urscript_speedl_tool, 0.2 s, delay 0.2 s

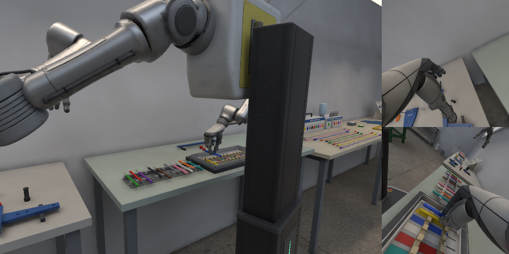R 116 341 1146, -6 100 -6, -82 -8 -56, 0, tips 17 40 134, 17 62 136, 7 48 72, -11 45 63. L -437 86 788, 0 100 0, 77 0 -64, 104, tips 9 10 133, 25 -112 135, 6 -113 135, -11 -113 131. Base. Camera 1261, 0 18 98, 100 -2 0

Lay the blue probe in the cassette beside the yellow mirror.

speedl(in_tool([-0.003, -0.006, 0.040, 0.00, 0.00, 0.00]), a=5) # right
rq_move(255) # right
set_thumb([0.000, 0.000, 0.000]) # right
set_index([0.000, 0.000, 0.000]) # right
set_middle([0.000, 0.000, 0.000]) # right
set_ring([0.000, 0.000, 0.000]) # right
speedl(in_tool([0.001, -0.002, 0.001, 0.00, 0.00, 0.00]), a=5) # left
rq_move(0) # left
set_thumb([0.000, 0.000, 0.000]) # left
set_index([0.000, 0.000, 0.000]) # left
set_middle([0.000, 0.000, 0.000]) # left
set_ring([0.000, 0.000, 0.000]) # left
set_base([0.000, 0.000, 0.00])
